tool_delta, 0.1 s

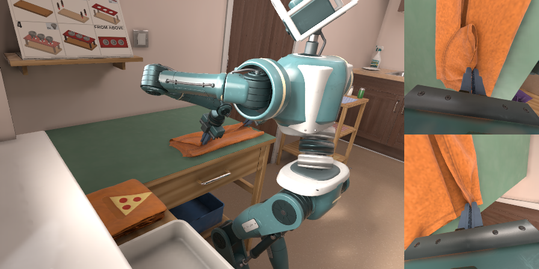R 271 487 1328, -40 76 51, -47 -64 60, 3. L 42 480 1052, -28 90 34, 55 44 -71, 4. Base. Camera 516, 3 39 92, 100 -7 0

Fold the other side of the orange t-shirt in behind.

R499497497500500500502 L500502499499500501502
